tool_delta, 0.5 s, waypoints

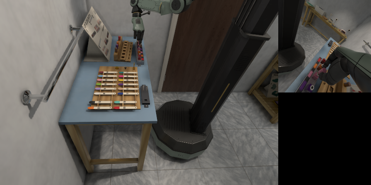R 35 529 1108, 0 100 0, 13 0 -99, 5, tips 21 38 148, 22 72 150, 8 54 75, -14 51 67. Base. Camera 1415, 4 69 72, 100 -6 0

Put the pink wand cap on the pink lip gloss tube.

R499500517500500490495t502511497i502489497m500500500r500499501 B500500500
